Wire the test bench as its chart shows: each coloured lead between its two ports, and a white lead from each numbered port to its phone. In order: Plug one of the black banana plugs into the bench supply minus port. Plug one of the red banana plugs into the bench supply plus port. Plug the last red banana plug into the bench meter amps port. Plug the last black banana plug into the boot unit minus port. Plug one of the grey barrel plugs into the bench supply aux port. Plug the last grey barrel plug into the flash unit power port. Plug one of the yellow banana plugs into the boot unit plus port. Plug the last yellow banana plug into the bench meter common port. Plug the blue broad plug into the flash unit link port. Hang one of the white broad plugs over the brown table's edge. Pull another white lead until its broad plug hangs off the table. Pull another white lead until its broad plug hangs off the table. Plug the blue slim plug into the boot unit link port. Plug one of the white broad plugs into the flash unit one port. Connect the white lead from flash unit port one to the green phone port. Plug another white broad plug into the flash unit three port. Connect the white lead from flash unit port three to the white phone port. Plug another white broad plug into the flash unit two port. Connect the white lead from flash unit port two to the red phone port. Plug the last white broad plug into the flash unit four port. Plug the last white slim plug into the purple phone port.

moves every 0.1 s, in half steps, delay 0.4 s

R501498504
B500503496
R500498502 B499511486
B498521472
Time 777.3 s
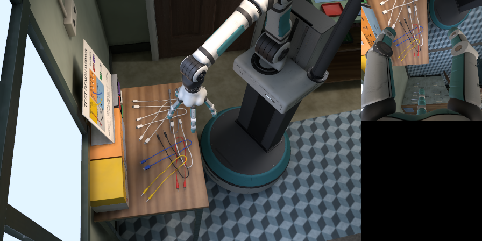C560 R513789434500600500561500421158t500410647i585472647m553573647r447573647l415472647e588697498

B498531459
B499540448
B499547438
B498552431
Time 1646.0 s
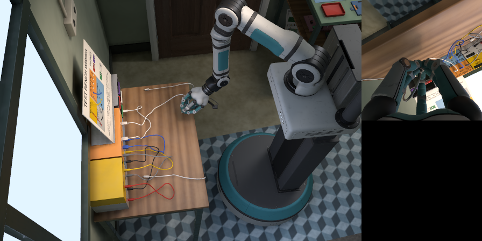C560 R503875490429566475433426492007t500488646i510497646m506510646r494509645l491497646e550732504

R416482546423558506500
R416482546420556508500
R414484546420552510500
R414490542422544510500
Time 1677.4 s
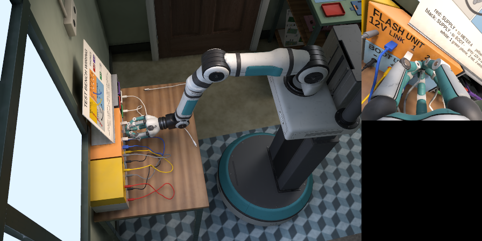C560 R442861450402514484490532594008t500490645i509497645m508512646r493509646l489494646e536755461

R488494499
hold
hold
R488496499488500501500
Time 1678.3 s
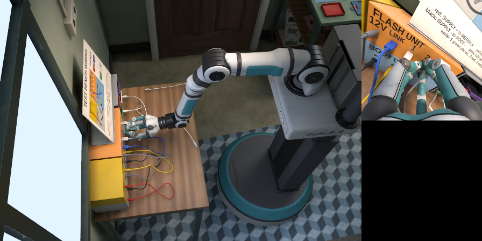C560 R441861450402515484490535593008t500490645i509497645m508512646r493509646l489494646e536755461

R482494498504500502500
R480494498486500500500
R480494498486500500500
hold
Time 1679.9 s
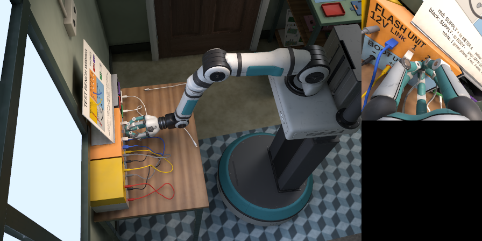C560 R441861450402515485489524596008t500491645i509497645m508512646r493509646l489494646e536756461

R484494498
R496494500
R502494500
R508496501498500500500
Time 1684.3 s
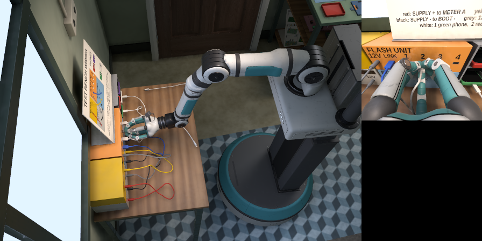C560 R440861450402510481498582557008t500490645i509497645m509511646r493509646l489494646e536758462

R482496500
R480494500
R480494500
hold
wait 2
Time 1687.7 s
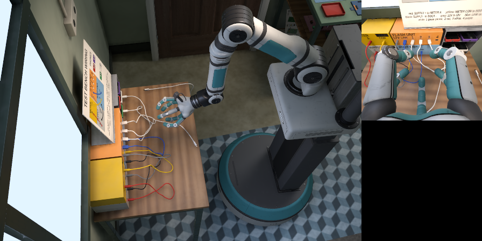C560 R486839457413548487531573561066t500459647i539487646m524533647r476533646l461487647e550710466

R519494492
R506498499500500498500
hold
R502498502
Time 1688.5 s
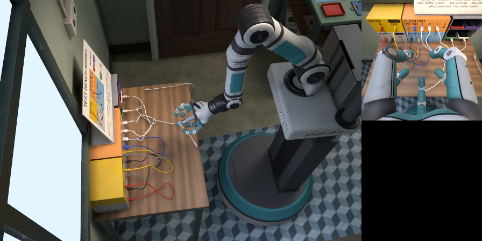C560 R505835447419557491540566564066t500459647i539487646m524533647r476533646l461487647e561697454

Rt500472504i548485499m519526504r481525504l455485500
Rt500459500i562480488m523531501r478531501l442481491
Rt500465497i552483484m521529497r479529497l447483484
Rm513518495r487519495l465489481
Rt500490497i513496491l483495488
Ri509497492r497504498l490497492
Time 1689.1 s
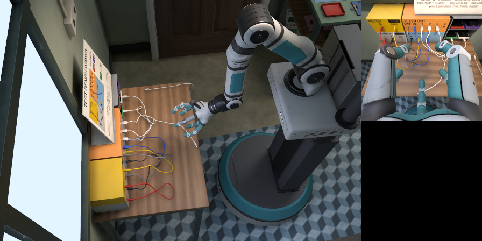C560 R504835447419557491540566564105t500440651i566479650m535549651r465549651l435479651e561697454

hold
R504502502499500496500t500508500m498498500r502497500
R508508503497502490500t500513500m496494500r504494500
R514520502497504479500t500512500m494492500r506491500
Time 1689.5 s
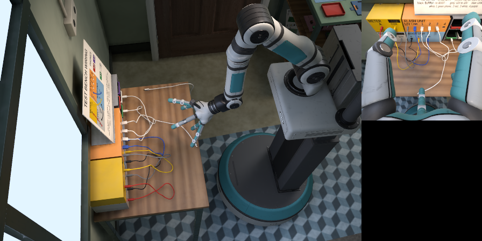C560 R504835447419557491540566564158t500410647i608465633m552572647r448572647l390464631e561697454

R522534501495508463500t500509500m494491500r506491500
R528546501494510451500t500506500m494491500r506491500
R532552502493514443500t500505500m494491500r506491500
R534558502496516435500t500504500m493491500r507491500
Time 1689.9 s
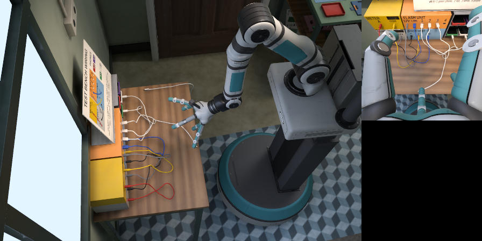C560 R505836447422562491544565562150t500420647i612464629m549568647r451568647l387463629e562696454

R534560500498516433500t500505500m493491500r507491500
R532562502502516438500t500506500m493491500r507491500
R528564503503514444500t500507500m493491500r507491500
R522566501503512456500t500508500m493490500r507490500
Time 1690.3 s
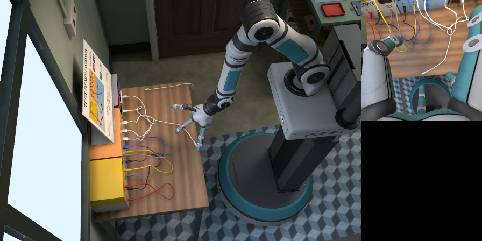C560 R513850447455589494574541554125t500428647i613464629m541556647r459556647l387463629e563695454

R516566500503508474500t500508500m493490500r507490500
R510564501501502488500t500508500m493490500r507490500
R506562503500500496500t500508500m493490496r507490496
R502556502t500509500m493490492r507490492
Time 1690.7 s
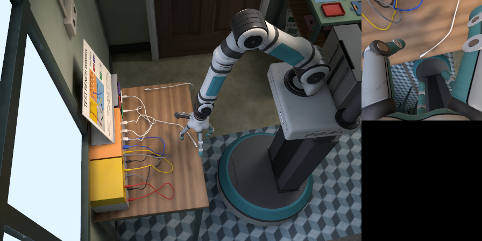C560 R519863447491600498588509546105t500435647i613464629m534547647r466547647l387463629e557701453

R500542502t500510500m493491489r507491489
R502524502t500511498m494492489r506492489
Rt500511495m494492493r506492493
Rt500511491m494491497r506491497
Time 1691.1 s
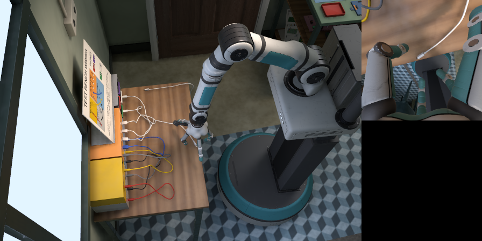C560 R521877447500600500590500544079t500445647i613464629m525535645r475535645l387463629e548714451

Rt500511488m495493499r505493499
Rt500511490
Rt500511494
Rt500508498
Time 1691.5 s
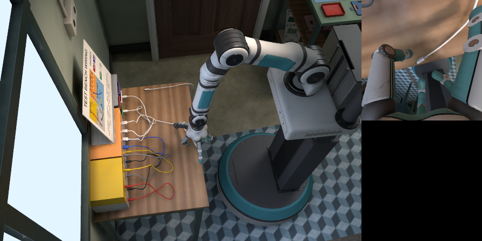C560 R521882447500600500590500544052t500458644i613464629m518524633r482524633l387463629e545720451

Rt500506500
Rt500497501i500500501m498497498r502497498l501500501
Rt500502500m500500499r501500500l501500500
R502506500m500501500r500501500
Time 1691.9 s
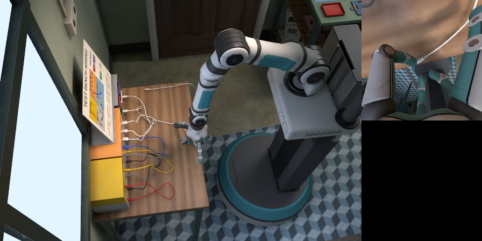C560 R521882447500600500590500544034t500472633i613464629m514519633r486519633l387463629e545720451

R502516500m501501501r499501501
R500526500l496499496
R500530500l496499496
R502528500l496499496
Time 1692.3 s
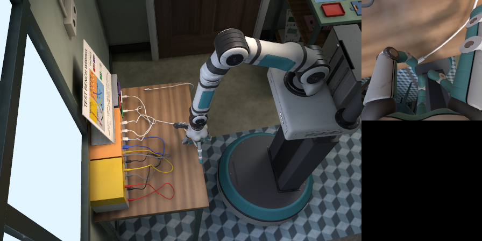C560 R521882447500600500590500544030t500474633i613463629m513518632r487518632l388464630e545720451

R502524502l496499496
R502518502l496499496
R500512502l496499496
R502508500
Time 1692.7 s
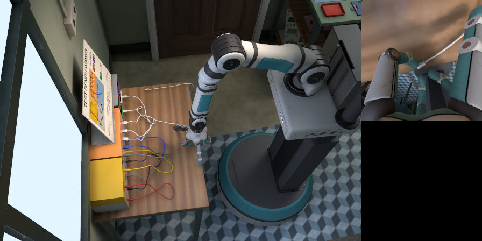C560 R521889447500600500590500544030t500477633i613464630m514519633r486518633l390464632e543726450

hold
hold
hold
Rt500504500m498497500r502497500l497499497
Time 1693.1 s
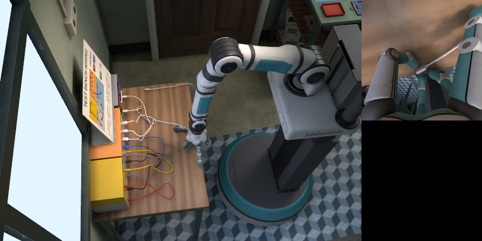C560 R521892447500600500590500544030t500477633i612464630m514519633r486518633l390465632e541729450

Rt500505500m497496500r503496500
Rt500505500m497496500r503496500
Rt500505500m497496500r503496500
Rt500505500m497496500r503496500
Rt500505500m497496500r503496500
Rt500505500m497496500r503496500
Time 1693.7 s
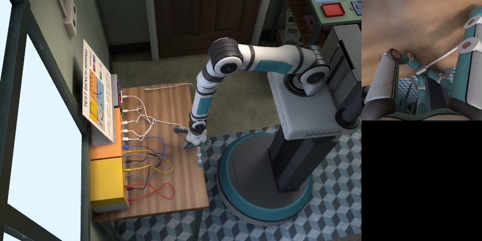C560 R521892447500600500590500544025t500480633i612464630m512517633r488517633l390465632e541730450

Rt500505500m497496500r503496500
Rt500505500m497496500r503496500
Rt500501500m497496500r501499500
Rt500503498m498498498r502497498l498499498
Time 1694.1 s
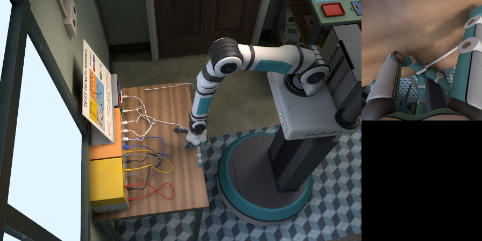C560 R521892447500600500590500544013t500486633i612464630m509512633r491512633l390464632e541730450

Rt500508493i498501502m496494493r505493493l500499500
Rt500512489i495502505m493491490r508490490l503501503
Rt500513488i493502506m492490489r508490489l506502505
Ri493502506r508489490l507503506
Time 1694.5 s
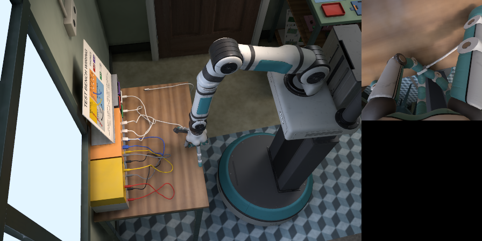C560 R521892447500600500590500544007t500489634i612464630m507509634r493510634l390464632e541729450

Rt500513490i494502505m493489490l507502505
Ri494502505l506502505
Ri494502505l506502504
Rl506502505
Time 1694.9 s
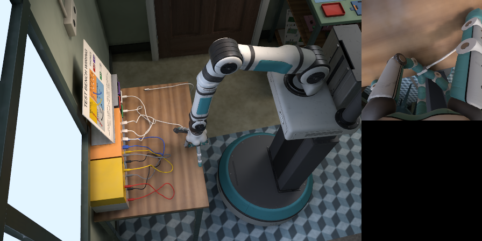C560 R521892447500600500590500544006t500490632i609465633m506509633r494509633l392465634e541730450

R502494502
R504484502
R509472507500492500500
R518464518499474506500
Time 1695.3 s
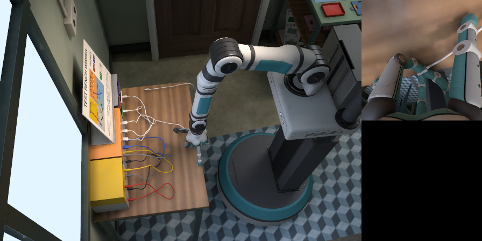C560 R521892447499600500590501544005t500490632i605466637m506509633r494509633l395466636e541729450

R529470530501454512500
R539486539502438516500
R547498546506428519500
R552502553509422521500
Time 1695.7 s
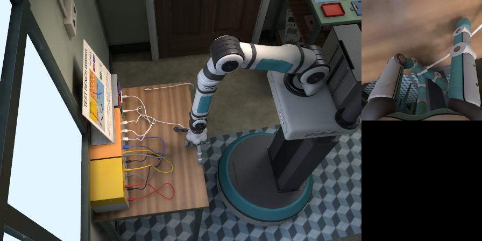C560 R521889447499600500589501546005t500491632i599468641m506509633r494509633l400468640e543726450

R556504555511418524500
R559508558515418528500
R559516558516424534500
R545536542513446540500m494488489
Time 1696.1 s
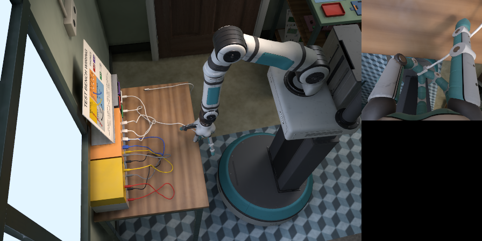C560 R530885456486599499554509584005t500491632i599468641m506509633r494509633l401468640e544722459

R527552526507468543500
R515558512503486545500
R507560505499498544500
R504558500497502538500
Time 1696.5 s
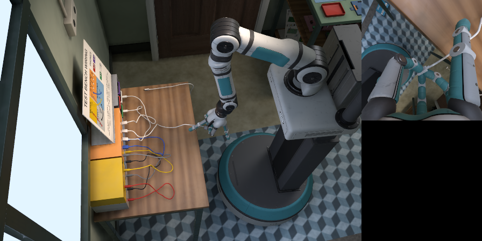C560 R540887467469595496502505600005t500491632i599468641m506509633r494509633l401468641e542728472

R502554498496502530500
R502546498498502518500
R500536500r506488490
R500518500
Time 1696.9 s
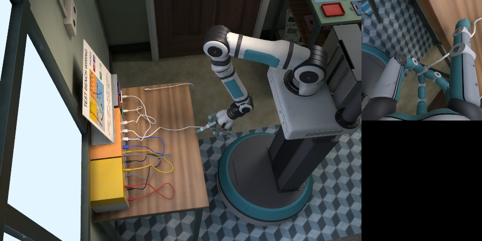C560 R543900470438578492487500599005t500491632i599468641m506509633r494509633l401468641e540763490

R500506500
R502500500
hold
Rt500510491
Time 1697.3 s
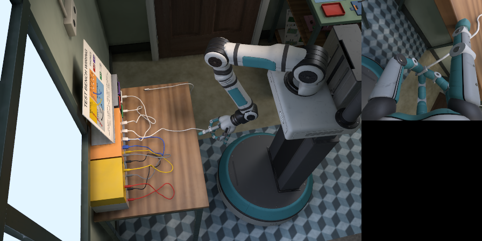C560 R543909470430571491488500599005t500491632i599468641m506509633r494509633l401468641e542774491

Rt500504498i499500500m499494498r501495498l502500501
Rt500480514i496501502m514515514r486516514l506502503
Rt500447519i492502503m531541519r467543518l510503504
Rt500430513i491503503m539555514r459558513l511504504
Rt500440501m531545503r466549501l508502503
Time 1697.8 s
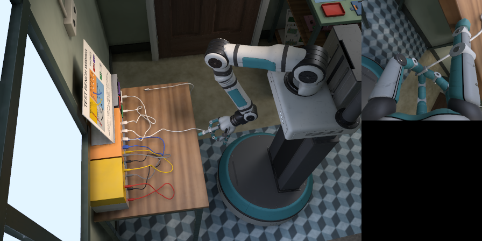C560 R543910470430571492488500599005t500490633i599468641m506509633r494509633l401468641e542775491

Rt500468496m520529496r480529495l504501502
Rt500485496i499500500m512517495r491513495
Rr496506498
Rt500497499
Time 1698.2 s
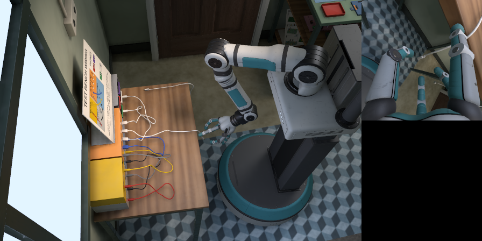C560 R543910470430571491488500599113t500434651i588472646m537550652r461552652l412472645e542775491

Rt500498500
Rt500499500
hold
Rt500501500
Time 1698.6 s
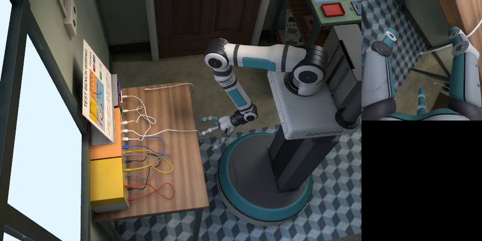C560 R543910470430571491488500599158t500411647i586472646m552571647r448571647l414472647e542775491

hold
hold
hold
hold
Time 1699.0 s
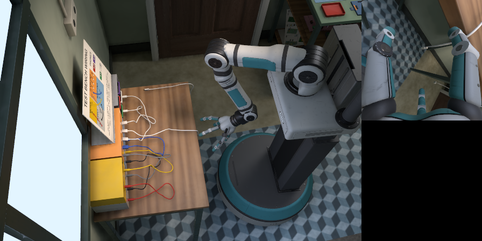C560 R543910470430571491488500599158t500409646i586472646m553573647r447573647l414472647e542775491

hold
hold
hold
hold
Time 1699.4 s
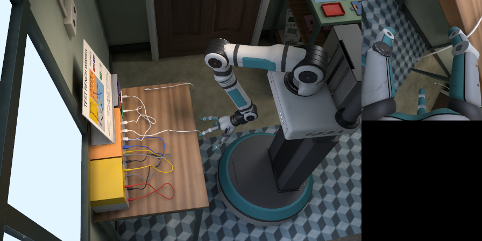C560 R543910470430571491488500599158t500410647i586472646m553573647r447573647l414472647e542775491

hold
hold
hold
hold
